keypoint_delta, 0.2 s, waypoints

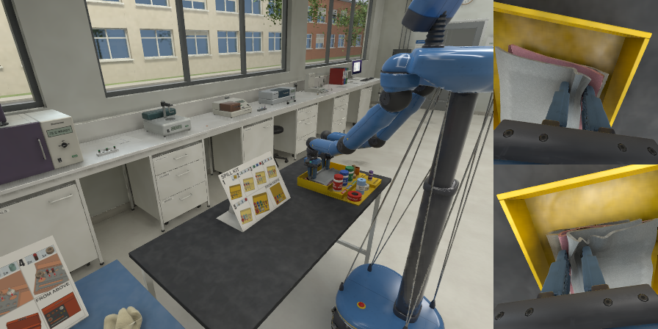R 520 782 1748, 5 100 -5, 73 -7 -68, 22. L 400 782 1615, 5 100 -5, -73 7 67, 22. Base. Camera 832, -1 39 92, 100 3 0

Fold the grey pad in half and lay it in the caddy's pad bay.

R499500499498499504492502510 L500499501497499503490502508 B500500500
